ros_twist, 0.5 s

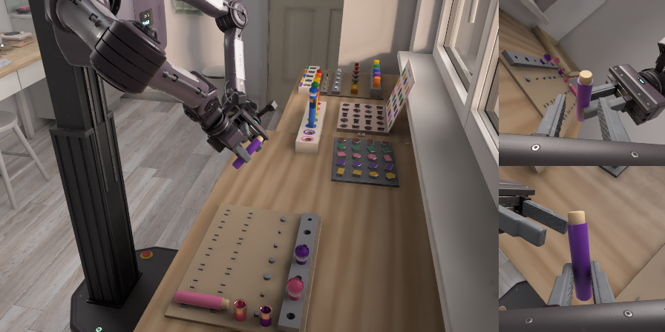R 374 -42 121, 37 43 -82, 76 -65 0, 20. L 384 25 130, 27 -96 6, -66 -15 74, 40. Base. Camera 626 -1067 692, -19 85 -50, 98 22 0

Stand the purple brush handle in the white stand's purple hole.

right_twist: {linear: {x: 0.000, y: -0.001, z: 0.000}, angular: {x: 0.00, y: 0.00, z: 0.00}}
right_gripper: {position: 0.000}
left_twist: {linear: {x: -0.004, y: -0.014, z: 0.002}, angular: {x: -0.03, y: 0.01, z: -0.03}}
left_gripper: {position: 0.040}
cmd_vel: {linear: {x: 0.000, y: 0.000}, angular: {z: 0.000}}
